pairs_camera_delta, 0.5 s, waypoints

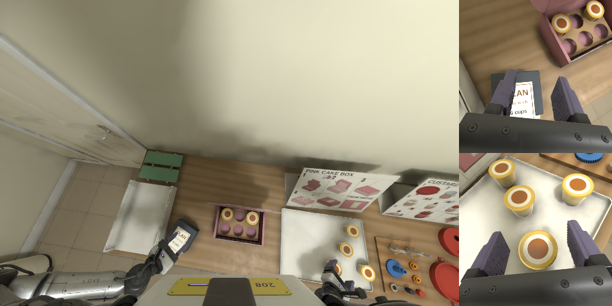R 503 541 691, 75 -21 63, 53 75 -39, 80. L -212 371 639, 48 -23 84, 73 64 -25, 50. Base. Head 0 69. Camera 932, 0 -36 -93

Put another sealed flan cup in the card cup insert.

R: position x=+4 y=+10 z=+31 rotation rx=-0.1 ry=-0.1 rz=+0.0 | L: position x=+1 y=+0 z=+0 rotation rx=-0.1 ry=+0.2 rz=+0.1 | base forward=+0 left=+0 turn_left=+0.0
